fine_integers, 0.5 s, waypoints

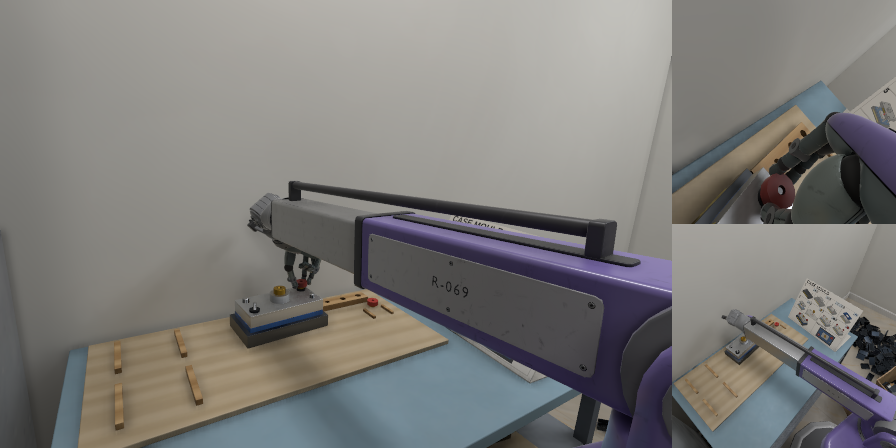R 837 137 106, 0 0 -100, 50 -87 1, 23, tips 14 28 122, 24 65 123, 7 67 123, -8 29 64, -17 31 56. Base. Camera -63 308 473, 94 -27 -23, -27 -96 4
83654,13684,10588,30312,8069,51,2324,1430,2778,12188,2413,6473,12314,669,6729,12261,-759,2908,6396,-1665,3105,5628,0,0,0

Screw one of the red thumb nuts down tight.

83593,13641,10599,29744,10092,75,2637,1386,2560,12213,2389,6501,12313,571,6915,12274,-755,2907,6498,-1652,3113,5762,-3,-1,0
